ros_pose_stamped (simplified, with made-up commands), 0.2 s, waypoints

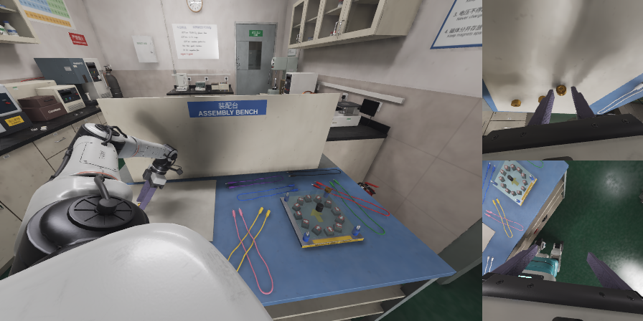R 336 -163 525, 0 0 -100, 0 -100 0, 128. L 65 740 39, -62 1 -78, -1 -100 0, 44. Base. Head 54 32. Camera 123 73 575, 50 68 -53, 81 -59 0
right_pose: {position: {x: 0.3356, y: -0.1634, z: 0.5248}, orientation: {x: 1.000, y: 0.000, z: 0.000, w: 0.000}}
right_gripper: {position: 0.1280}
left_pose: {position: {x: 0.0653, y: 0.7398, z: 0.0389}, orientation: {x: -0.944, y: 0.006, z: 0.330, w: 0.003}}
left_gripper: {position: 0.0441}
base: {forward: 0.0000, left: 0.0000, turn_left: 0.000}
head: {pan: 0.938, tilt: 0.558}

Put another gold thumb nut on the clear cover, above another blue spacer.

right_pose: {position: {x: 0.3351, y: -0.1637, z: 0.5250}, orientation: {x: 1.000, y: 0.000, z: 0.000, w: 0.000}}
left_pose: {position: {x: 0.0615, y: 0.7397, z: 0.0465}, orientation: {x: -0.977, y: 0.002, z: 0.212, w: -0.001}}
